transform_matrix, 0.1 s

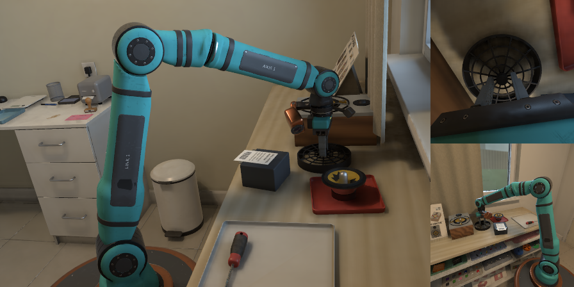R 618 394 41, 0 0 -100, -4 -100 0, 37. Camera 740 -870 641, -33 86 -39, 94 30 -13
matrix: 0.999 -0.039 0.003 0.618 -0.039 -0.999 -0.003 0.394 0.003 0.003 -1.000 0.041; gripper: 0.037

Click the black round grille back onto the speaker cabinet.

matrix: 0.999 -0.038 0.003 0.618 -0.038 -0.999 -0.003 0.394 0.003 0.003 -1.000 0.041; gripper: 0.000
